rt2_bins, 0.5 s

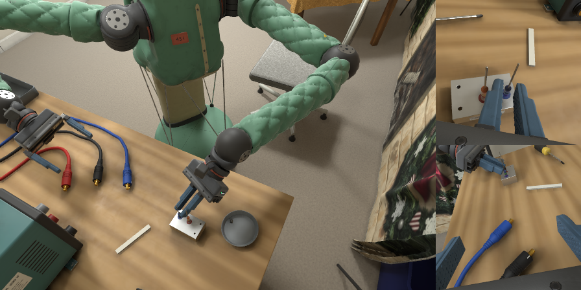R 533 -514 130, 73 54 -42, 57 -82 -8, 110. L 790 -316 55, 16 -80 -58, -98 -20 0, 14. Camera 1109 -354 704, -56 26 -79, 46 89 -4

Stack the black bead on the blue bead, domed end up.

0 128 128 128 128 128 128 0 128 128 163 128 128 128 223
